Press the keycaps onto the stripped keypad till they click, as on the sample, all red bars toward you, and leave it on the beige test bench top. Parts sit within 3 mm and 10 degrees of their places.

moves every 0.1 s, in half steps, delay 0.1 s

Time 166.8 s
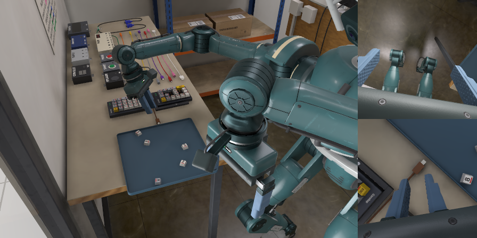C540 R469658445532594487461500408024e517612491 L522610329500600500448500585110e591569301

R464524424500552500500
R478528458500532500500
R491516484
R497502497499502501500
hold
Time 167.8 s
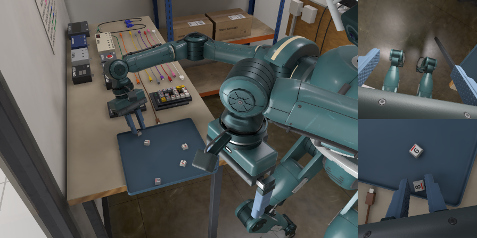C540 R461664428524594475427500431024e511614483 L522610329500600500448500585110e591569301

R500508500
hold
hold
hold
R500500500500500500494
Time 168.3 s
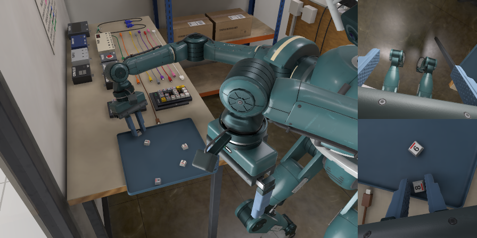C540 R461666428524594475427500431024e511615483 L522610329500600500448500585110e591569300

hold
R500500500500500500494
hold
R500500500500500500495
hold
R500500500500500500495
hold
R500492500
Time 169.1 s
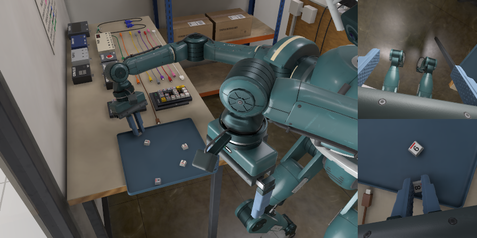C540 R461666428524594475427500431013e511615483 L522610329500600500448500585110e591569301

R500478500
R505466509500488500500
R514458522500466500500
R525462542500440500500
R534476561501416501500e506486513
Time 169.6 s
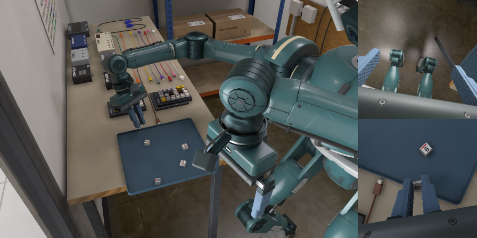C540 R463659431528594479440500420013e511613483 L522610329500600500448500585110e591569301

R539492573501402501500e510490520
R538498576500396500500e516496524
R537500574500396500500e521498529
R534500574500396500500e528498537
R533502575500396500500e536498543
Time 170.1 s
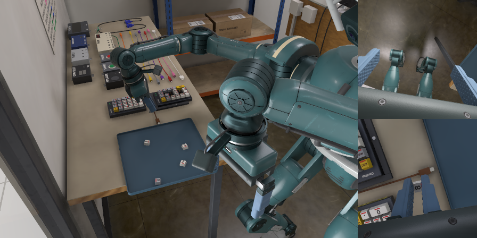C540 R473656451532594510528500404013e515611489 L522610329500600500448500585110e591569300

R531502574500396500500
R531500574500396500500
R530500572500396500500
R530500570500396500500
R529500568500396500500
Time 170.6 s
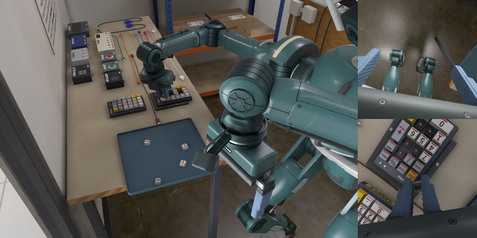C540 R482656471510594532595500469013e529611503 L522610329500600500448500585110e591569300

R525504558500410500500
R518512541500434500500e567504536
R509512522500460500500
R504508507
R501502501
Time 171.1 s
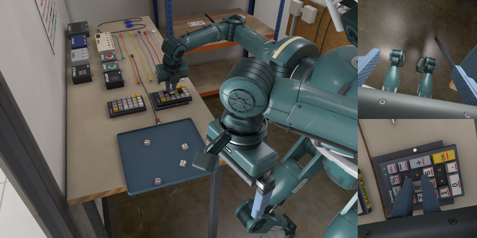C540 R487658482489594532595500530013e548611514 L522610329500600500448500585110e591569301

hold
hold
R499506499
R500510497
R500510497
R500508500
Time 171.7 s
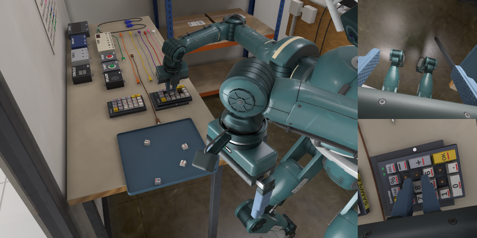C540 R487660482490594532595500530013e549611514 L522610329500600500448500585110e591569301

R500506500
hold
hold
hold
R500500500500500500510
hold
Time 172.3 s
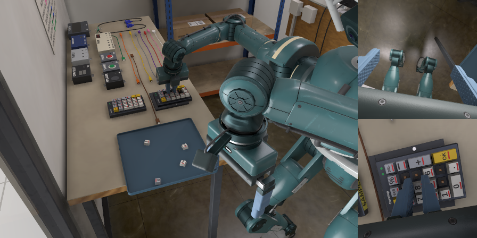C540 R487661482490594533595500530013e549611514 L522610329500600500448500585110e591569301

hold
hold
hold
hold
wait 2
R500498500
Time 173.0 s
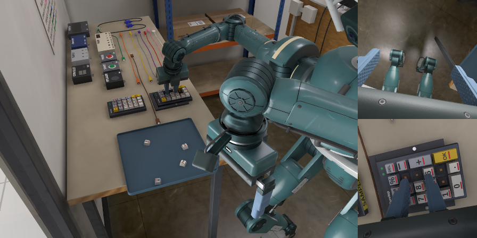C540 R487661482490594533595500530023e549611514 L522610329500600500448500585110e591569301

R500488500
R499480496
R497484476
R497494449500504500500
R495500416501506499500
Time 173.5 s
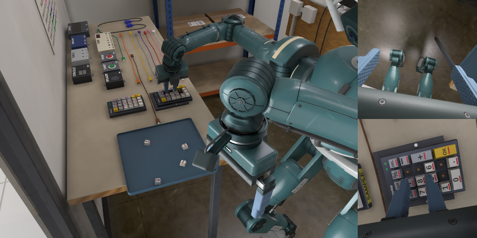C540 R486657478490594532595500530023e547611513 L522610329500600500448500585110e591569301

R493502393501508499500
R492500383500508500500
R492500383500508500500e412500429
R492500383500508500500e415494420 Le501496499
R492500381500508500500
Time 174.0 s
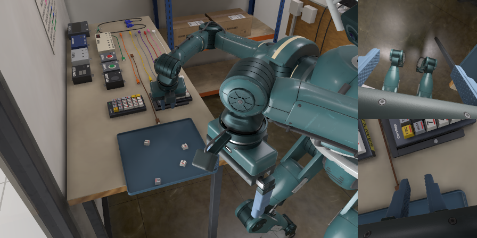C540 R484658449492594534597500523023e525612499 L522609329500600500448500585110e591569301

R492498381500508500500
R492500381499510499500e437486400 Le500502500
R492502381497510500500e448464397
R492500381499508501500e459446394
R494500382500508500500e468454389
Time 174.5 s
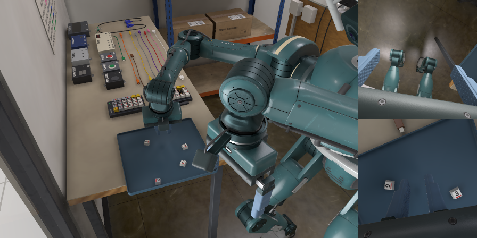C540 R482658416495594534599500514023e506607473 L522610329500600500448500585110e591569301

R492498383500508500500e475474383
R491500382497508500500e484494386
R493504385497508500500e492500386
R495518410500506500500
R496530442
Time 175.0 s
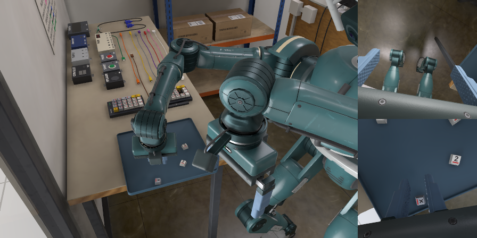C540 R480658385498594534600499506023e500601442 L522610329500600500448500585110e591569301

R497526473
hold
hold
hold
R499508501
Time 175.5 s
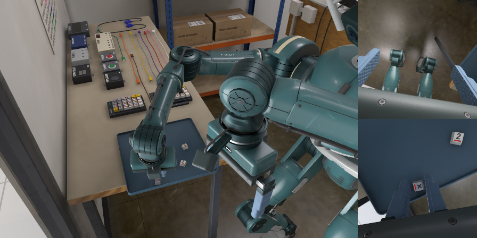C540 R480662380498594535600500506023e501603433 L522610329500600500448500585110e591569301

R499514501
R499518501
R499516499
R499510499
hold
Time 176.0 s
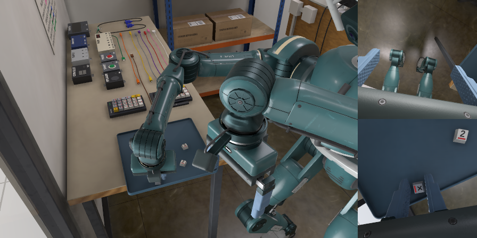C540 R480666380498594535600500506023e500605433 L522610329500600500448500585110e591569301

hold
R501500501500500500494
hold
R500500500500500500494
R500500500500500500494
hold
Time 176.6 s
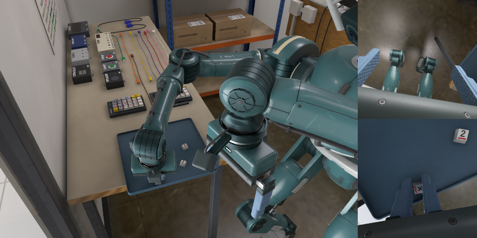C540 R480666380498594535600500506015e500605433 L522610329500600500448500585110e591569301

R500500500500500500495
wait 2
R500496500
R500484500
R500472503500502500500
R501460526500520500500e500478524
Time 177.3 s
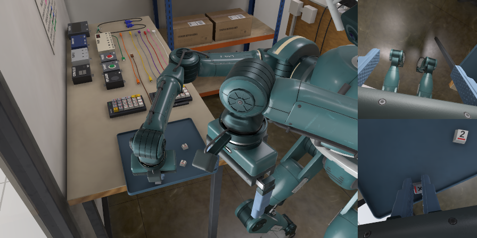C540 R480665380498594535600500506014e500605433 L522610329500600500448500585110e591569301

R504456553500542500500e502464550
R507470585500568500500e503472581
R508484608500588500500e507492609
R508494619500596497500e513506620
R508498619500596497500e524510623
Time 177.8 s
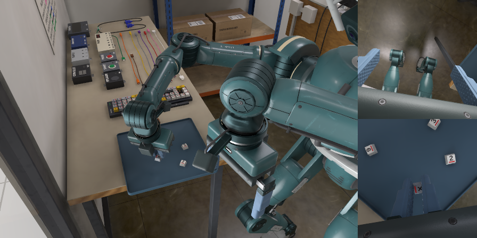C540 R481656397513594531591501459014e501599450 L522610329500600500448500585110e591569301

R508500617501596499500
R507500615501598499500
R504500615501598499500
R501500615501598499500
R502500613501596499500
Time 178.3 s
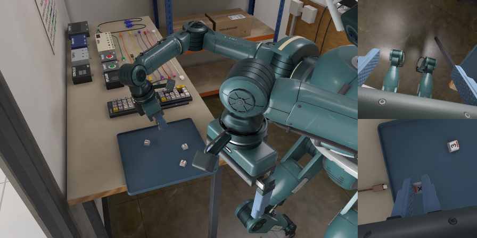C540 R483656429533594508523500403014e512604483 L522610329500600500448500585110e591569301

R501500615501596499500
R499500616501596499500
R497500616500598500500
R497500616500598500500
R495502612501592499500
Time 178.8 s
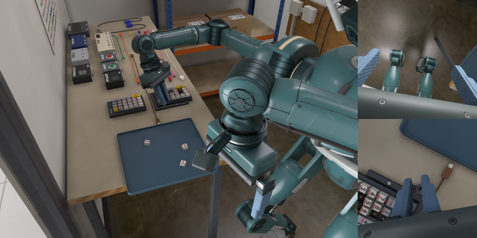C540 R483656460527594478437500422014e535612507 L522610329500600500448500585110e591569301

R497510589501572499500e559526527
R497514559501548499500
R498510528500524500500
hold
hold
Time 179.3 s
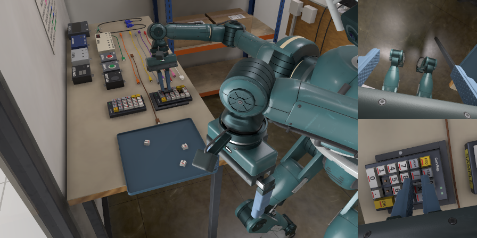C540 R482658481511594467405500469014e549618514 L522610329500600500448500585110e591569301

R499500499
R499502499
R501508499
R501514499500498500500
R501514499
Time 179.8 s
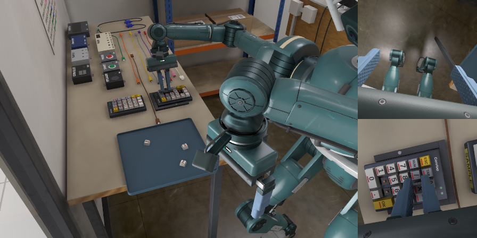C540 R482659480510594467405500469014e549618514 L522610329500600500448500585110e591569301

R500510500
R500506500
hold
hold
hold
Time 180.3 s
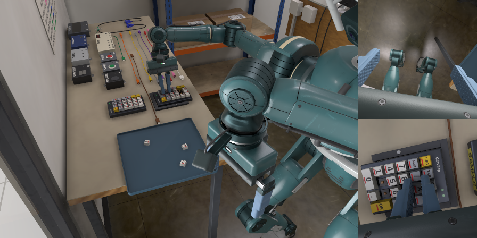C540 R482661480511594467405500469014e550618514 L522610329500600500448500585110e591569301

hold
R501500499
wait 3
R501500501500500500510
hold
R500498500
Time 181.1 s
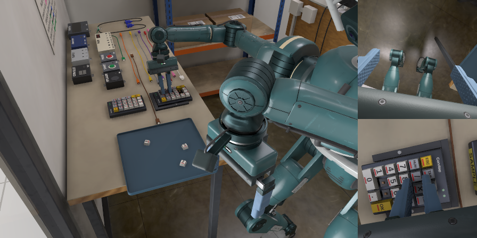C540 R483661480511594467405500469021e550618514 L522610329500600500448500585110e591569301

hold
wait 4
R500494500
R500484500
R498482486500492500500
R494490463500482500500
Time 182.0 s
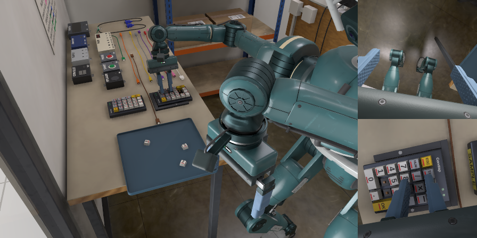C540 R483659480511594467405500469024e550617514 L522610329500600500448500585110e591569301

R488496430500466500500
R483500400500452500500
R479500384500444500500
R478500380501442501500
R478500380500442500500
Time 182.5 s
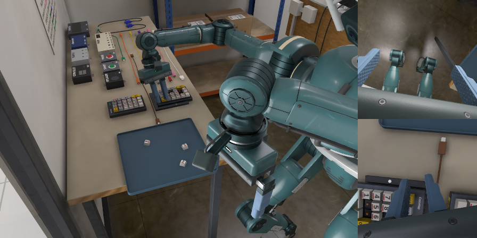C540 R479658460521594473422500438024e535612507 L522610329500600500448500585110e591569301

R478500383500442500500e415468418
R477500381499442501500
R477496381499442501500
R480508397500450500500
R486524427499464501500
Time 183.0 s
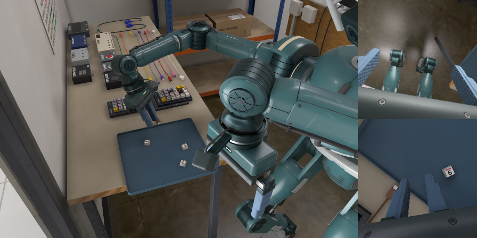C540 R473658427533594488466500406024e512605483 L522610329500600500448500585110e591569301

R491526457499478501500
hold
R497502497
R499500501
hold
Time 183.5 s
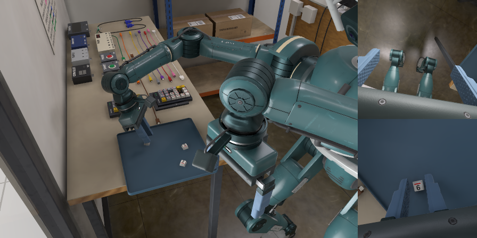C540 R471662417534594495484500401024e506605472 L522610329500600500448500585110e591569301

R500506503
R500514506
R500518506
R499518501
R500514500
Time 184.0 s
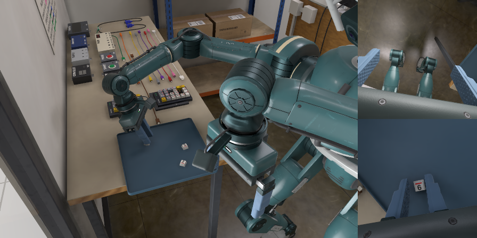C540 R470664417534594494484500401024e506606472 L522610329500600500448500585110e591569301

hold
hold
hold
R500500500500500500494
hold
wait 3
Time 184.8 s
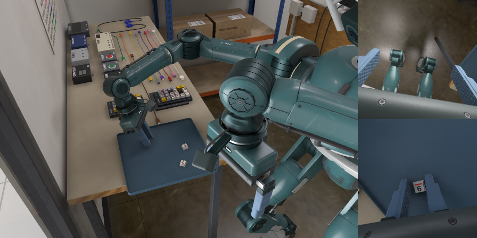C540 R470666417534594494484500401023e506607472 L522610329500600500448500585110e591569301

R500500500500500500494
hold
R500500500500500500495
hold
R500500500500500500495
R500492500
R500478500
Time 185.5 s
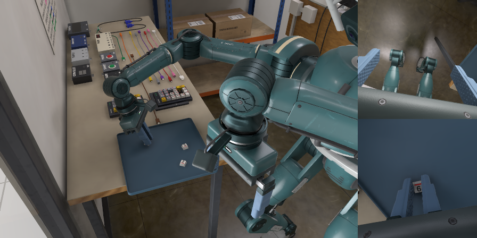C540 R470666417534594494484500401014e506607472 L522610329500600500448500585110e591569301

R504464510500496500500
R510458532500492500500
R517464560500488500500e523484544
R522478588500482500500
R527490602500480500500
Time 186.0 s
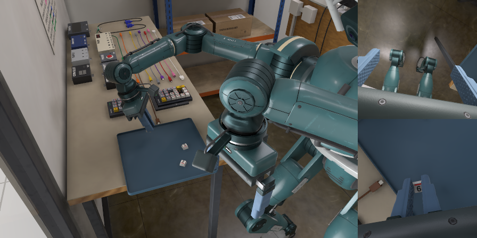C540 R473657427534594497491500400014e509604478 L522610329500600500448500585110e591569301

R528498606500480500500
R528500606501478499500
R528502606501478499500
R527500605500478500500
R528500606500480500500
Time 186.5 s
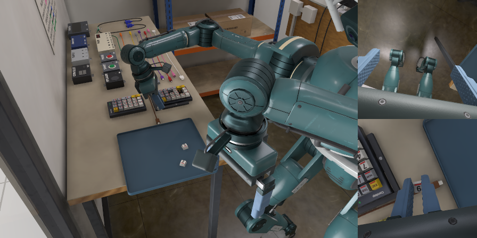C540 R481657455534594503510500401014e522607496 L522610329500600500448500585110e591569301

R525500593500482500500
R517502570503486500500
R513500553503488500500
R513500547500490500500
R513502547500490500500
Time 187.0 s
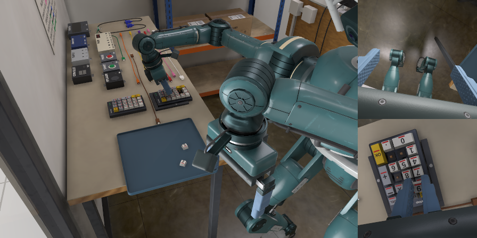C540 R486656476533594508525500403014e533612506 L522610329500600500448500585110e591569301

R512510546500492500500e525498515 Le499500499
R509514537500494500500
R506510522
R501502504501498501500
hold
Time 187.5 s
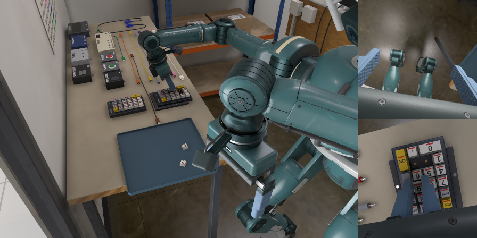C540 R489658485533594510530500405014e539612510 L522610329500600500448500585110e591569300

hold
hold
R500506500
R497512500
R497512500
R500508500
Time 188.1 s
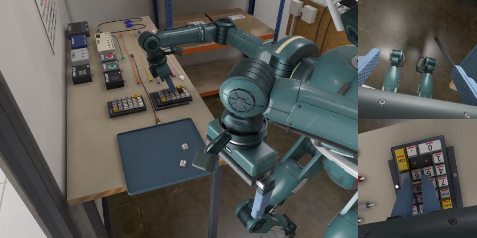C540 R488660485532594511530500405014e539612510 L522610329500600500448500585110e591569300

hold
hold
hold
R500500500499500499510
hold
hold
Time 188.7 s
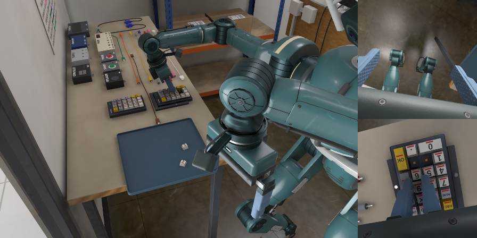C540 R488661485533594510530500405015e539612510 L522610329500600500448500585110e591569300

hold
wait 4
R500494500
R500484500
R502482485500502500500
R505490461500508500500
